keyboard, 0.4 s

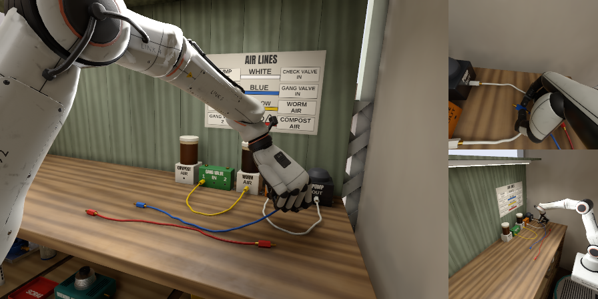R 183 283 630, 7 94 34, 72 19 -67, 0, tips 25 50 154, 27 78 157, 9 65 89, -14 62 79, -31 59 72. Base. Camera 329, 1 19 98, 100 -4 0

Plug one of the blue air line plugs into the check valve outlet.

> d1 f3 w26 q16 j1
